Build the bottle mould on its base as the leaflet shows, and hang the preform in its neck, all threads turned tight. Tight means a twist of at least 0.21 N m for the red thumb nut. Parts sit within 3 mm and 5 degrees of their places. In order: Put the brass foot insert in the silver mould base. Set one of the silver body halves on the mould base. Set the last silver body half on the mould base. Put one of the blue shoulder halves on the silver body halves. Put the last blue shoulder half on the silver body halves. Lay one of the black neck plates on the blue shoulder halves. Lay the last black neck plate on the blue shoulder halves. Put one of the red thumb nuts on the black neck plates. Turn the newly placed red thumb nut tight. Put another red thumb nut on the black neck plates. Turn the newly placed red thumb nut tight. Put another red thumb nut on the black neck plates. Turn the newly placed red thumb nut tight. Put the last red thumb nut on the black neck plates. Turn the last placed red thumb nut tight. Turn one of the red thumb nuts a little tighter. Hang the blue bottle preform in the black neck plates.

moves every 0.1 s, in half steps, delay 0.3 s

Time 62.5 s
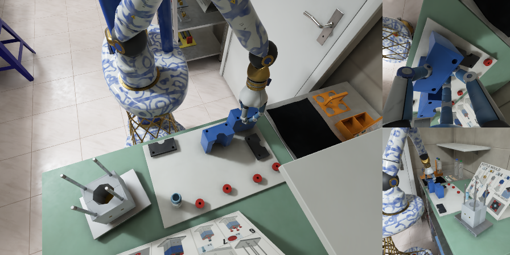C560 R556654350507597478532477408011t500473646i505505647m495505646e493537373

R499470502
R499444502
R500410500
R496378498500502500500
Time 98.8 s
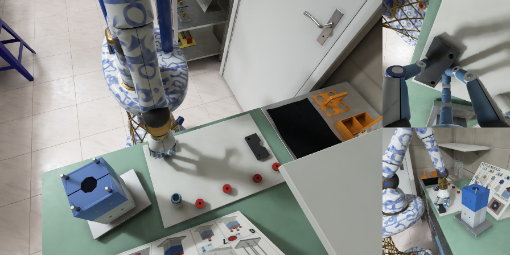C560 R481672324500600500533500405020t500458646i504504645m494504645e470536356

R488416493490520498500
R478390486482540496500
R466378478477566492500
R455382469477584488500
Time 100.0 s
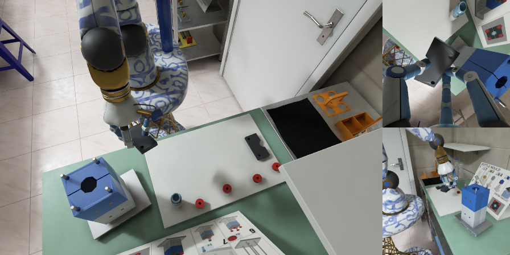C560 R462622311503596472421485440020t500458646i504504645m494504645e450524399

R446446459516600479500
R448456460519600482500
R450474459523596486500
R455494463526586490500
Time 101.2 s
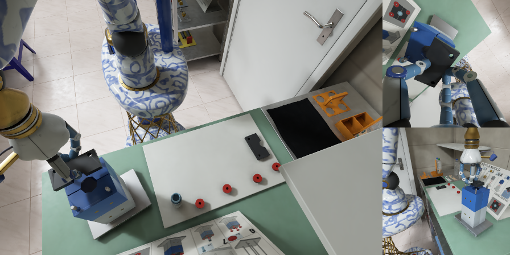C560 R437607293500600500444500583020t500458646i504504645m494504645e454528370

R503512497
R501508498
R500506500
R499508502
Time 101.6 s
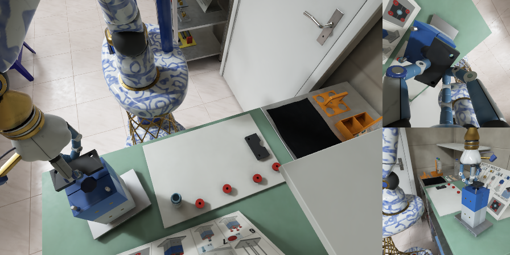C560 R438608292500600500443500582020t500458646i504504645m494504645e454528369

hold
hold
R500496500
hold
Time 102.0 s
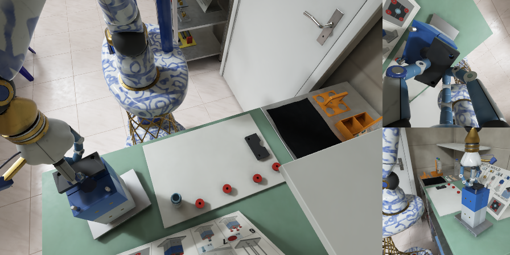C560 R438611292500600501443499582020t500458646i504504645m494504645e454529368

R500498500
R500504500
R500510500499500497500
R500512500
R499512502
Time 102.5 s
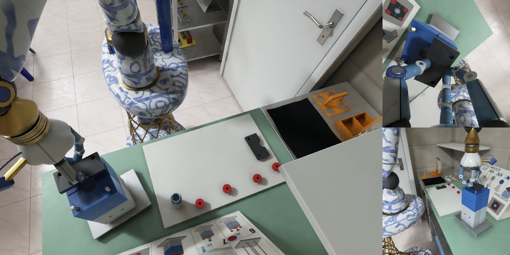C560 R438611292500600501443499582020t500458646i504504645m494504645e454529368

R499506502
hold
hold
R500506500
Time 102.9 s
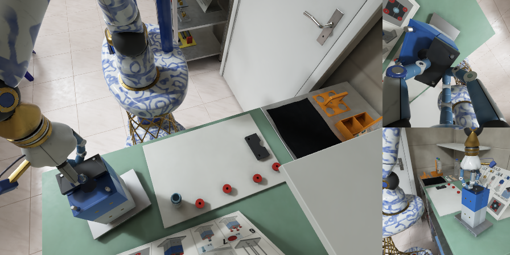C560 R438614292501600500443500582020t500458646i504504645m494504645e454529368

R499512502
R499508502
R499500502
hold
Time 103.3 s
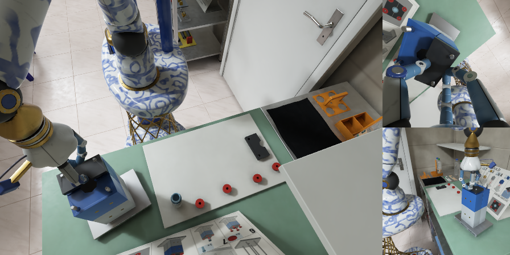C560 R438615292501600500443500582020t500458646i504504645m494504645e454529367

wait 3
R499498502
hold
hold
R499500502502500501500t500518496i481488486m518489487
Rt500501500i499500500m501500500
Rt500499500i501500500m499500500
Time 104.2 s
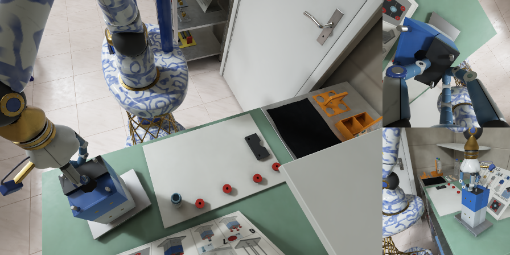C560 R437617292501600500443500582020t500458646i504504645m494504645e454529367

Rt500499500i501501500m499501500
Rt500499500i501501499m499501499
Rt500499500i502501499m498501499
Rt500492500i511506500m489506500
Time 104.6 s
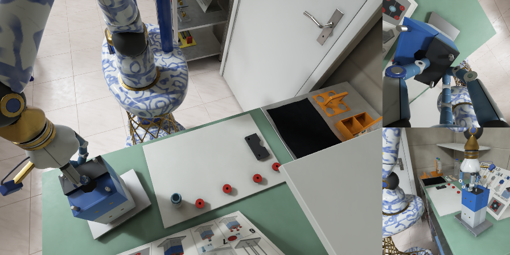C560 R437617293500600501443500582024t500455646i506505646m493505646e454529367

Rt500485500i521511501m479512501
Rt500482500i529516501m471517502
Rt500490500i526514500m476514501
Rt500498500i517509500
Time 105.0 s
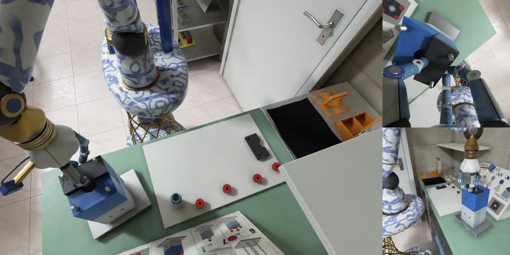C560 R437617293500600501443499582036t500450646i511508646m487508645e454529367

Rt500504501
Rt500505500
Rt500505500
Rt500505500
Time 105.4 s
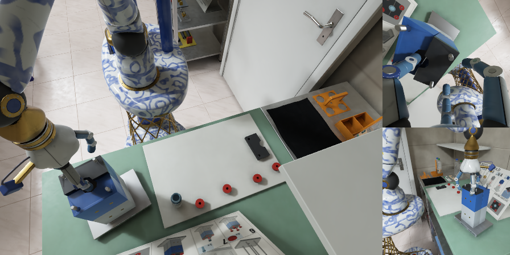C560 R437617293500600501443499582085t500438646i538522647m461523647e454529367

Rt500504500
Rt500505500
Rt500505500
Rt500505500
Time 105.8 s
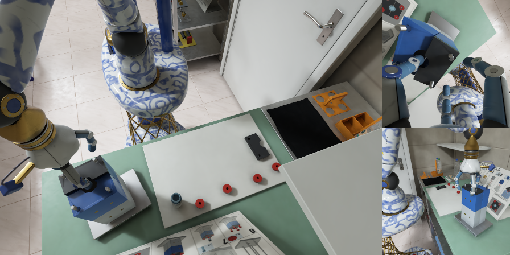C560 R437617293500600501443499582083t500444647i540523647m460523646e454529367

Rt500504500
Rt500504500
Rt500503500
hold
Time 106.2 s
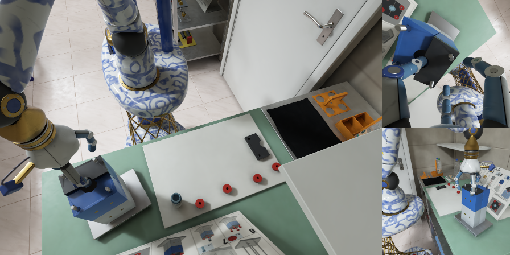C560 R437617293500600501443499582079t500450647i540523647m460523646e454529367

hold
R500476500
R505454498498498499500t500498500i503502500m497501500
R530438491491488496500t500497500
R562436483484476491500
R597458479478462490500i502501500m498501500
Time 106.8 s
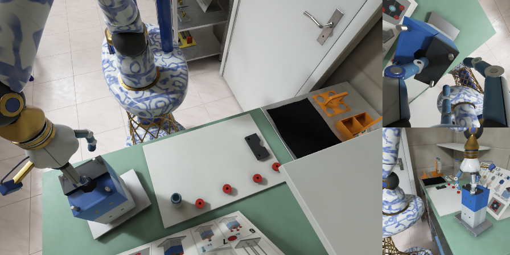C560 R437615293500600501443499582077t500453647i540523647m460523646e454529367

R622490477476452494500
R631512479477450497500
R632520484479450497500
R630528492480452500500
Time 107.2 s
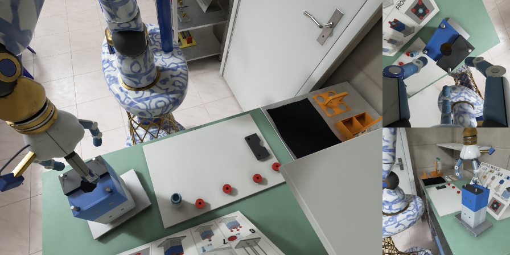C560 R450603289506599491430511570083t500450647i543525647m457524646e455527374

R632536499481452503500
R632540508484454506500
R628544517488456508500
R627548525490460509500
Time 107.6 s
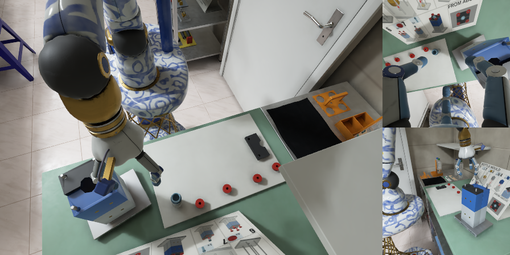C560 R478607285512597479409519538084t500450647i543525647m457525646e458527376

R623552532492462508500
R617554542495464507500
R613556552497468507500
R607558560499470506500
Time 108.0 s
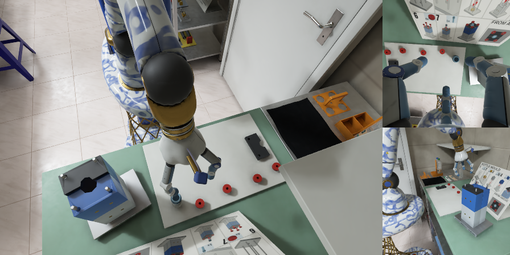C560 R506616288513596474401515505084t500450647i543525647m457525646e465528373

R600558566502474505500
R592560575503476503500
R586562582504480502500
R580564587506482501500
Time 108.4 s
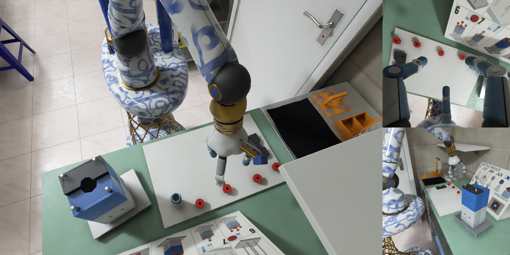C560 R530628298514596475402509480084t500450647i543525647m457525646e475532369

R574566589510484498500
R563568586511488496500e542526490
R551570577511492496500e539526486
R530564550508496497500
